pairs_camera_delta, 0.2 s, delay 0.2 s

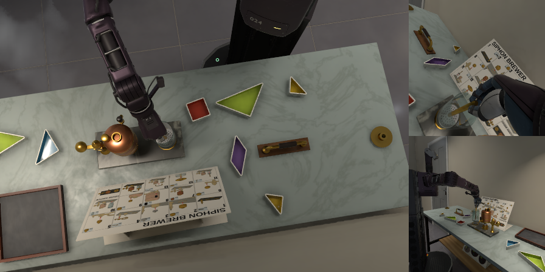R -131 -17 1077, -1 14 99, 48 87 -12, 4, tips 13 30 104, 20 47 105, 5 46 105, -9 36 47, -18 35 43. Base. Camera 1266, 0 -18 -98

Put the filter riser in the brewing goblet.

position x=+0 y=+0 z=+3 grip=+2 thumb thumb_x=+0 thumb_y=-2 thumb_z=+0 index index_x=+0 index_y=+2 index_z=+0 middle middle_x=+0 middle_y=+2 middle_z=+0 ring ring_x=+0 ring_y=-1 ring_z=+0 little little_x=+0 little_y=+0 little_z=+0 | base forward=+0 left=+0 turn_left=+0.0
